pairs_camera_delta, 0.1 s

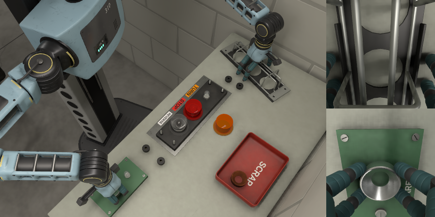R -160 253 898, 5 49 87, -75 -56 36, 32, tips 19 -25 131, 19 23 131, -19 25 131, -19 -25 131. L 355 -159 1122, 5 49 87, -84 50 -23, 107, tips 19 62 131, 19 -62 131, -19 -62 131, -19 62 131. Base. Camera 927, -5 -50 -87

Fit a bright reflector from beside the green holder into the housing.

R: position x=+0 y=+0 z=+0 grip=-16 thumb thumb_x=+0 thumb_y=+4 thumb_z=-1 index index_x=+0 index_y=-8 index_z=-2 middle middle_x=+0 middle_y=-8 middle_z=-2 ring ring_x=+0 ring_y=+10 ring_z=-2 | L: position x=+0 y=+0 z=+0 grip=+1 thumb thumb_x=+0 thumb_y=+0 thumb_z=+0 index index_x=+0 index_y=+0 index_z=+0 middle middle_x=+0 middle_y=+0 middle_z=+0 ring ring_x=+0 ring_y=-1 ring_z=+0 | base forward=+0 left=+0 turn_left=+0.0
